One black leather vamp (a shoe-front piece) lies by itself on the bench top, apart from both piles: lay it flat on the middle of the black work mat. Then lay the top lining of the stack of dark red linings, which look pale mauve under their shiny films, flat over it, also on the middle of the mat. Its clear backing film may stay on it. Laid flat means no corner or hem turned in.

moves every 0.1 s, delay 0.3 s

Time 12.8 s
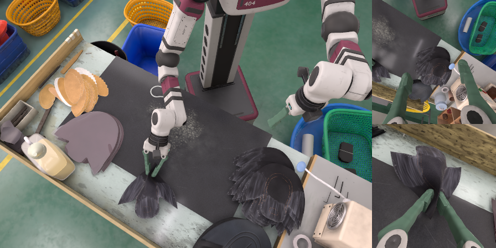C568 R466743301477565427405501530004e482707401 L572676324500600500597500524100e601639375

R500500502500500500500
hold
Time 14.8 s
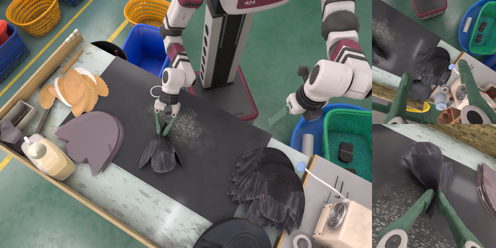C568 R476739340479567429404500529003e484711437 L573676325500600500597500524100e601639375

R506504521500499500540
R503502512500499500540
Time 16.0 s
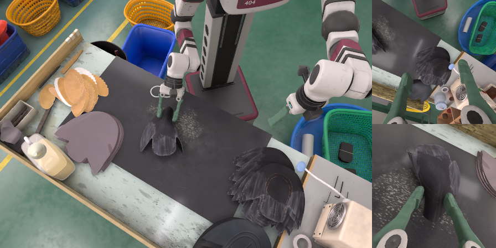C568 R480741355479568430404500528050e495709454 L573676325500600500597500524100e601640375

hold
hold
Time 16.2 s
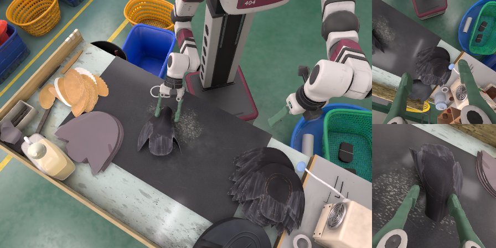C568 R480741355479568430404500528068e495709454 L573676325500600500597500524100e601640375

hold
hold
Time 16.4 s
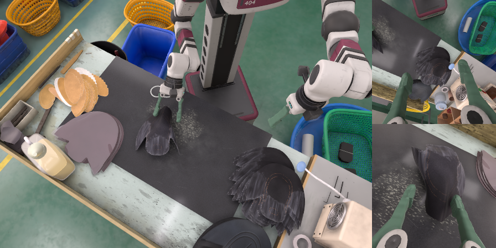C568 R480741355479568430404500528079e495709454 L573676325500600500597500524100e601640375

hold
R496487498
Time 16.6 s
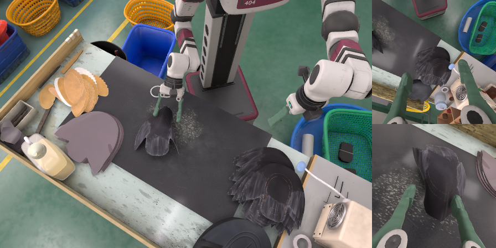C568 R480741355479568430404500528079e495709454 L573676325500600500597500524100e601640375

R490475496
R480474491
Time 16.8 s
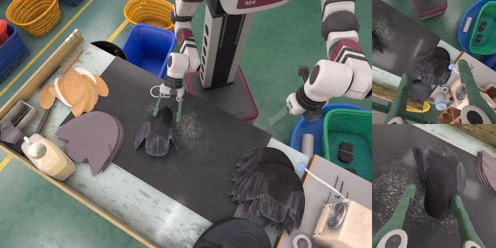C568 R480741355479568430404500528079e495709454 L573676325500600500597500524100e601640375

R469478486500501500500
R460486481500502500500
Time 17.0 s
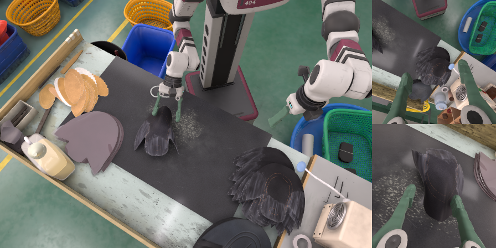C568 R479737355479568430404500528079e493709454 L573676325500600500597500524100e601640375

R455494479500502500500
R454497478500502500500
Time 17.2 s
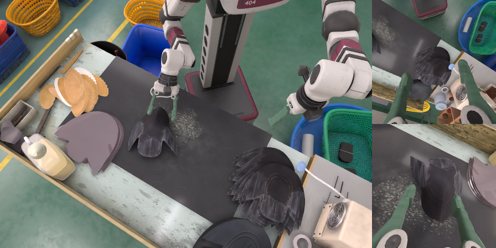C568 R473732352479568429404500528079e483707452 L573676325500600500597500524100e601640375

R454497479500502500500
R454497480500502500500
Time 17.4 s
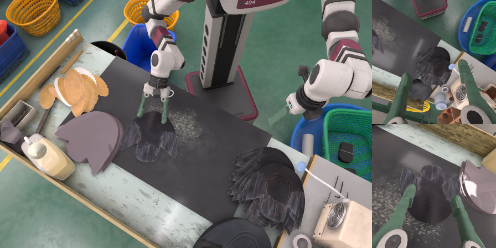C568 R464730348479568430405500530079e468700447 L573676325500600500597500524100e601640375

R453497480500502501500
R453497479499502501500
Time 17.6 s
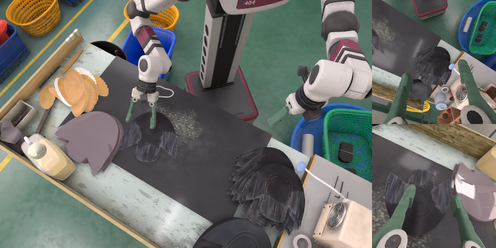C568 R454729343478569431405501531079e455690442 L573676325500600500597500524100e601640375

R455497480499502501500
R464498484
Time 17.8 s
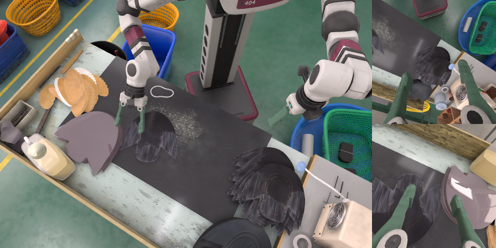C568 R443728339477569431405501532079e448681437 L573676325500600500597500524100e601640375

R474499488500501500500
R486499494
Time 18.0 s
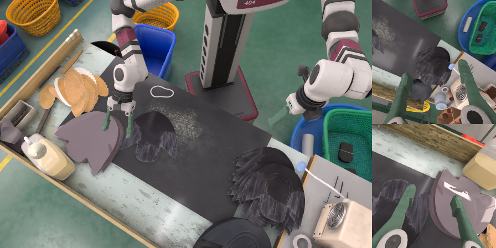C568 R433728334476568431406501534079e445676433 L573676325500600500597500524100e601640375

hold
hold
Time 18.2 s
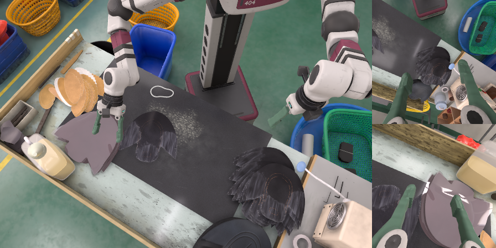C568 R426727331475568431406501534079e443674429 L573676325500600500597500524100e601640375

hold
hold
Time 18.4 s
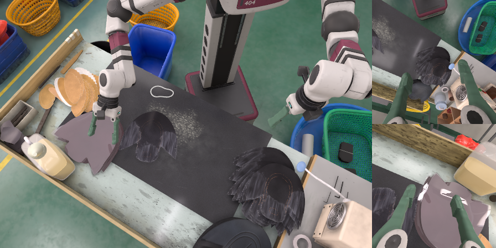C568 R423727329475569431406501535079e443673427 L573676325500600500597500524100e601640375

hold
R500501500
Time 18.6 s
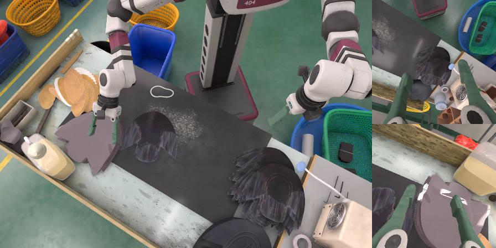C568 R424727330475568431406501535079e443673427 L573676325500600500597500524100e601640375

hold
hold
hold
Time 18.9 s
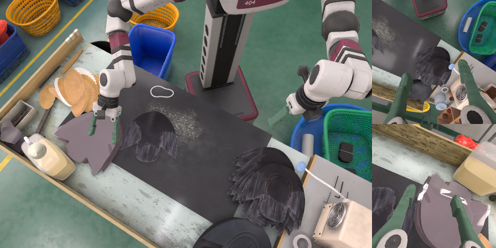C568 R424727330475568431406501535079e443673427 L573676325500600500597500524100e601640375

R514502503
R530505506500498500500
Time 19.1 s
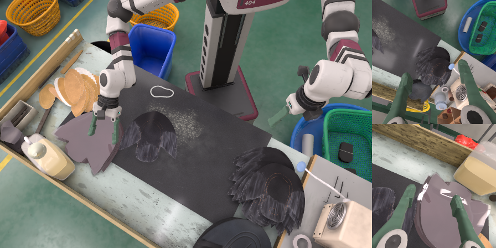C568 R423727330475568431406501535079e443674427 L573676325500600500597500524100e601640375

R541507508499497501500
R548507508499496501500
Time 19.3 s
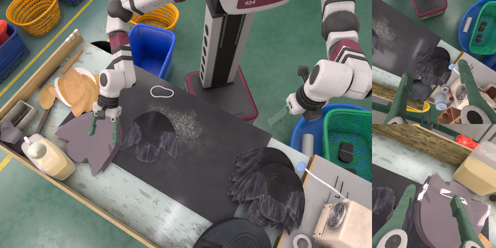C568 R424727330475568431406501535079e443674427 L573676325500600500597500524100e601640375

R551507509499496500500
R552508509500496499500
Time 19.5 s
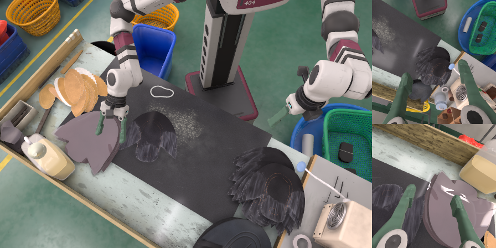C568 R432729331476568431406500533079e445676429 L573676325500600500597500524100e601640375

R552509509500496499500
R550509508500496500500
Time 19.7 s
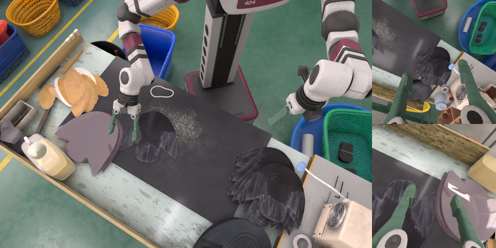C568 R443730333477567430405500530079e449683432 L573676325500600500597500524100e601639375

R540513507500497500500
R528518505500497500500
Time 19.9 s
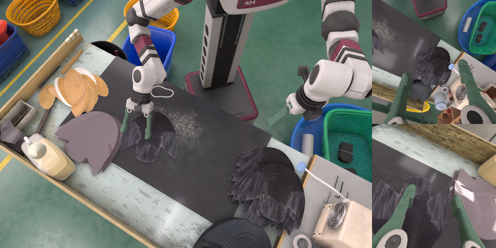C568 R454732335479567429404500528079e455691435 L573676325500600500597500524100e601639375

R517522503
R509521502
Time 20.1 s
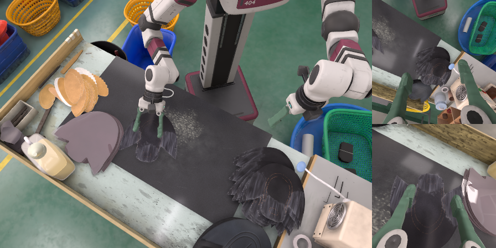C568 R465734337481567428403500526079e465700437 L573676325500600500597500524100e601639375

R504513501500500499500
hold
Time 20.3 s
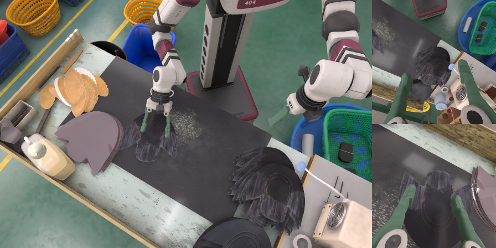C568 R470739338482567428403500524079e474706438 L573676325500600500597500524100e601639375

hold
hold
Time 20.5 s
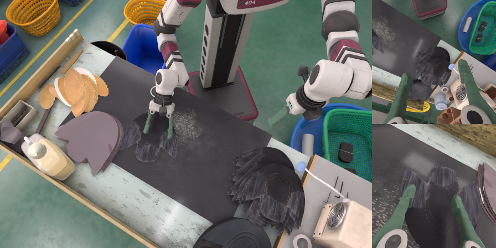C568 R471743338482567428403500524079e479708439 L573676325500600500597500524100e601640375

hold
hold
hold
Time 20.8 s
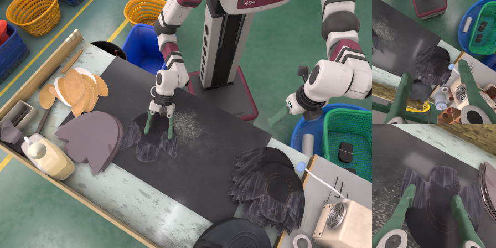C568 R471743338482567428403500524079e479709439 L573676325500600500597500524100e601640375

R499499500
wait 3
R501505500
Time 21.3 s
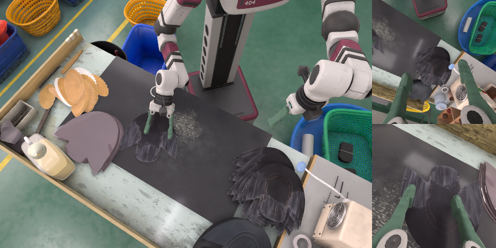C568 R471743338482567428403500524079e479708439 L573676325500600500597500524100e601640375

R501510500
R500511500
R501510501
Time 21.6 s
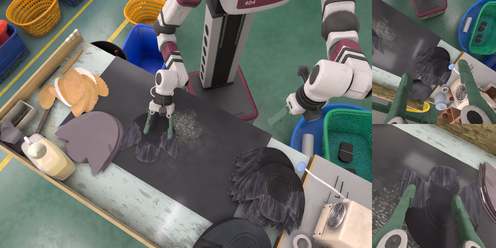C568 R471743338482567428403500524079e479708439 L573676325500600500597500524100e601640375

R506510502
R513510503
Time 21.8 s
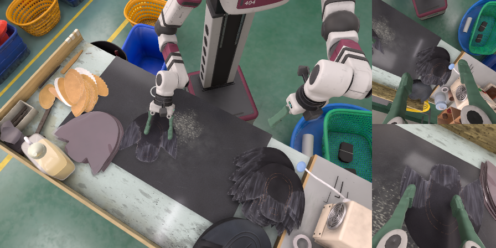C568 R471745338482567428403500524079e480709439 L573676325500600500597500524100e601640375

R518510504
R521510504
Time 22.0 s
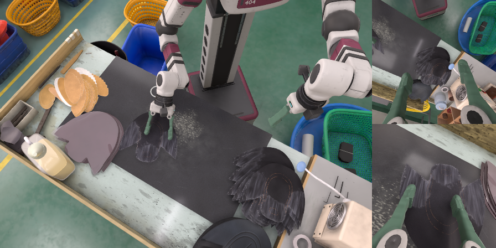C568 R471746338482566427403500524079e481709439 L573676325500600500597500524100e601639375

R522510504
R521510504
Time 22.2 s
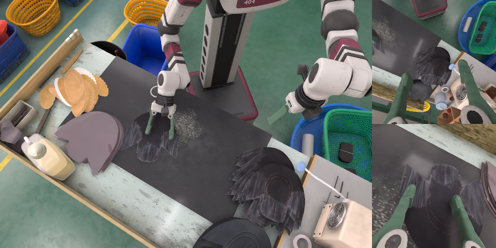C568 R473746339482565426403500524079e483710439 L572676325500600500597500524100e601640375

R519510504
R517510503
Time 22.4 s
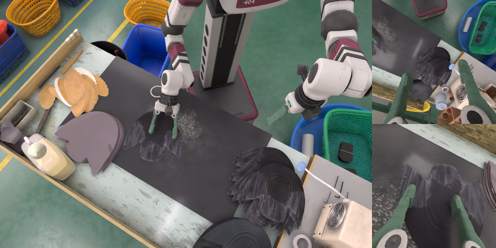C568 R477746339482565426403500524078e488712440 L572676325500600500597500524100e601640375

R512510502
hold
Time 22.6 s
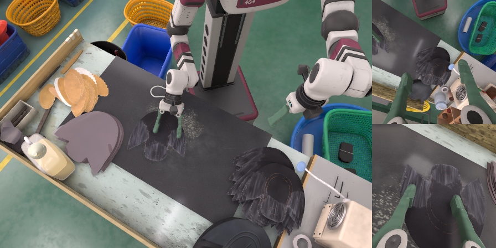C568 R481746340482565426403500524078e492713441 L573676326500600500597500524100e601640375

hold
R502510501
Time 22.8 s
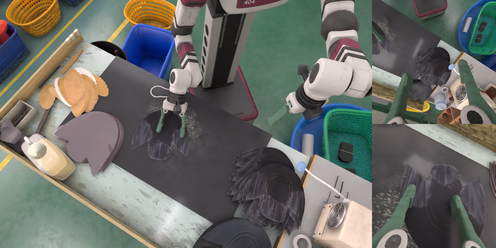C568 R484746340482565426403500524078e496714441 L573676326500600500597500524100e601640375

hold
R503508501
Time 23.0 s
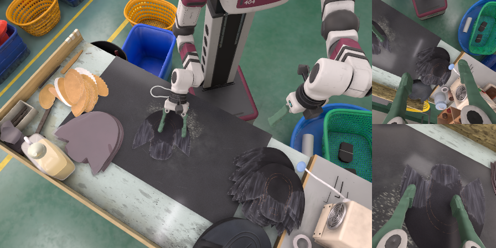C568 R485746341482565426403500524078e497714441 L573676326500600500597500524100e601640375

R503497501
R502484501
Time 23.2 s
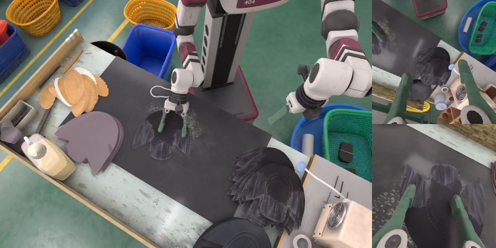C568 R485746341482565426403500524079e497714441 L573676326500600500597500524100e601640375

R497469499
R489465499
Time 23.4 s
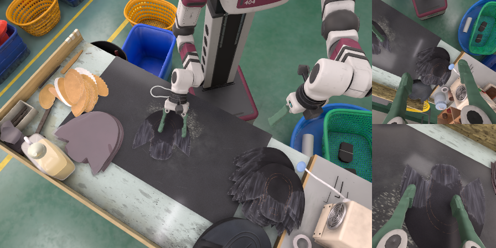C568 R485746341482566427403500524079e497714441 L573676325500600500597500524100e601640375

R472476496500502500500
R457491492500503500500
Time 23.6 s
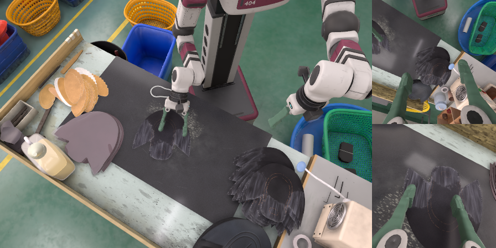C568 R485741340482567428403500524079e497714441 L573676325500600500597500524100e601640375

R450499491
R450500491501502500500
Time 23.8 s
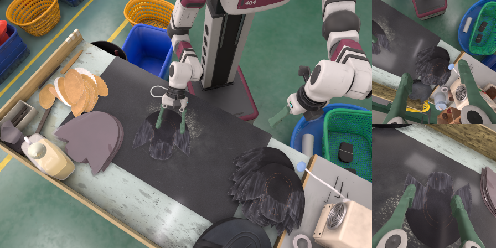C568 R482733340482567428403501524079e491713439 L573676325500600500597500524100e601639375

R451499491500503500500
R451499491500503500500
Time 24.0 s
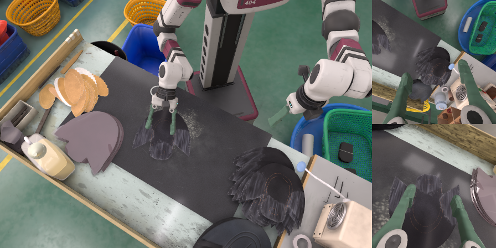C568 R471733338481567428404500526079e478708437 L573676325500600500597500524100e601639375

R452499491500503500500
R451500491500503500500
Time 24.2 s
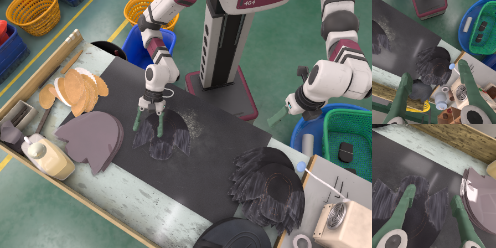C568 R460733336480568429404501528079e465700436 L572676325500600500597500524100e601639375

R451500491500503500500
R451500491500503501500
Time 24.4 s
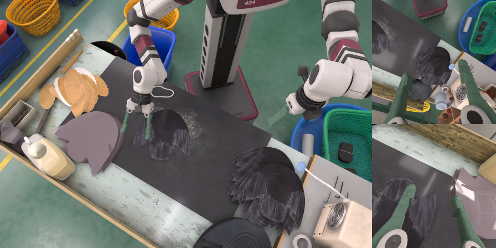C568 R449732334478568430405501530079e456692434 L573676325500600500597500524100e601639375

R454502492500502501500
R459505493500502500500
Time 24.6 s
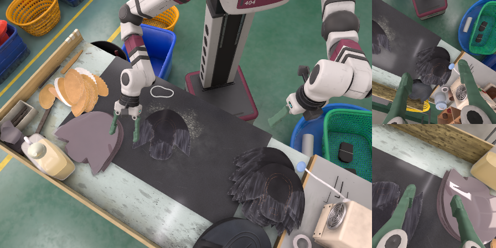C568 R438732332477568431405501532079e450685432 L573676325500600500597500524100e601640375

R470512495
R482520497
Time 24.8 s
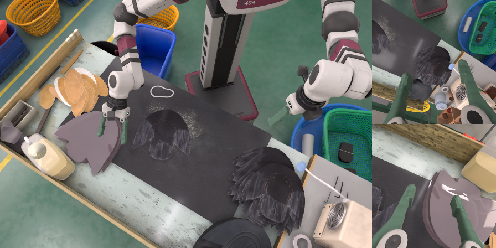C568 R427732330476568431406501534079e447681429 L573676325500600500597500524100e601640375

R490523498
R494521498
